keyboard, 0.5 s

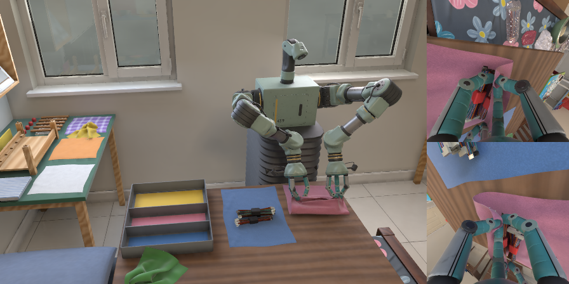R 342 928 1239, 8 85 -52, 61 37 70, 6, tips 0 -3 144, 11 8 148, -13 9 148. L 517 925 1243, 7 85 -52, 71 -41 -57, 3, tips 0 2 146, 9 -10 147, -12 -7 141. Base. Camera 973, -1 47 88, 100 2 0

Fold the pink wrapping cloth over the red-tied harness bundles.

R> z26 thumb 0 -29 4 index 14 7 -1 middle -13 7 -1 L> x3 thumb 0 16 6 index 13 -7 8 middle -7 -4 4
